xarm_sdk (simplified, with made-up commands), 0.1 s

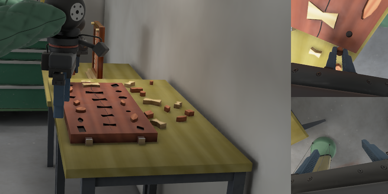R 493 -464 234, 0 0 -100, 0 -100 0, 110. L 427 570 57, 0 0 -100, -93 -38 0, 15. Base. Camera 605 -1499 568, 7 96 -28, 100 -5 8
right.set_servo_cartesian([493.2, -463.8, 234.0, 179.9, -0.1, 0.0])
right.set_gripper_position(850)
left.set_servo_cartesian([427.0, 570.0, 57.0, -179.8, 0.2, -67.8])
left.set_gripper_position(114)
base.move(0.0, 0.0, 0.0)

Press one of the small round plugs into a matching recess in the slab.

right.set_servo_cartesian([493.1, -463.9, 234.0, 180.0, -0.1, 0.0])
left.set_servo_cartesian([423.1, 536.0, 53.8, -179.8, 0.2, -62.3])
left.set_gripper_position(0)
base.move(-0.1, 0.0, 0.0)
